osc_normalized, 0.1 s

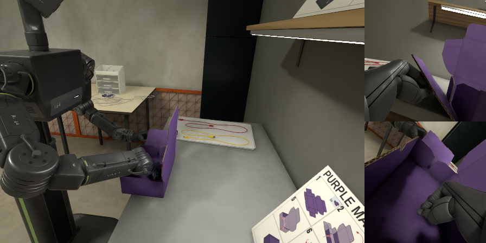R 465 -56 833, 2 11 -99, 17 98 11, 0, tips 11 41 102, 17 37 104, 4 41 104, -10 42 102, -23 44 92. L 397 179 861, 69 -66 -29, -71 -53 -46, 0, tips 9 -40 102, 18 -37 102, 2 -45 107, -10 -42 102, -23 -44 92. Base. Camera 655 -718 1392, -10 91 -40, 99 12 3

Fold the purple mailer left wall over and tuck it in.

[0.000, 0.000, 0.000, 0.000, 0.000, 0.000, 1.00, 0.000, 0.000, 0.000, 0.000, 0.000, 0.000, 0.000, 0.000, 0.000, 0.000, 0.000, 0.000, 0.000, 0.000, 0.000, 0.020, -0.012, 0.040, 0.122, -0.007, -0.149, 1.00, 0.000, 0.000, 0.000, 0.000, 0.000, 0.000, 0.000, 0.000, 0.000, 0.000, 0.000, 0.000, 0.000, 0.000, 0.000, 0.000, 0.000, 0.000]
